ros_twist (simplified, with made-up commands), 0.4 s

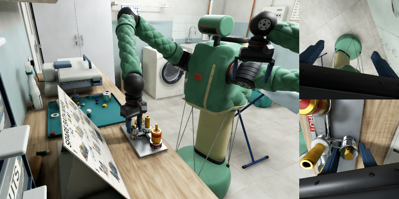R 783 59 923, 0 0 -100, 100 -2 0, 46. L 417 362 1157, -1 0 -100, 50 -86 0, 110. Base. Camera 1227 622 1384, -63 -66 -41, -73 68 2

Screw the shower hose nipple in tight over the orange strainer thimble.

right_twist: {linear: {x: -0.001, y: 0.001, z: 0.002}, angular: {x: 0.00, y: 0.00, z: 0.38}}
right_gripper: {position: 0.045}
left_twist: {linear: {x: -0.001, y: 0.000, z: 0.000}, angular: {x: 0.00, y: 0.00, z: 0.00}}
left_gripper: {position: 0.110}
cmd_vel: {linear: {x: 0.000, y: 0.000}, angular: {z: 0.000}}
